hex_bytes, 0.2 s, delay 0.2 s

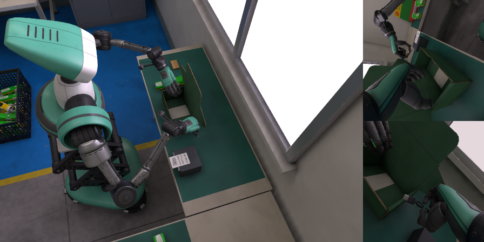R 85 1193 683, 13 99 10, 76 -16 63, 6, tips 17 31 107, 18 60 108, 6 44 66, -10 42 59, -22 40 54. L -1 1182 926, 49 87 9, -15 -1 99, 65, tips 15 -6 125, 21 -85 125, 4 -86 125, -12 -87 122, -27 -89 109. Base. Camera 1323, 3 85 52, 100 -4 0

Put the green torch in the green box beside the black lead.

9AE8977D68E46AD8B2FFF80080D7FA8037E67F380080D7F48008008007F680C7EE81EA3185E8257AA74E555800800800800800800800800800800800800800800800800800800
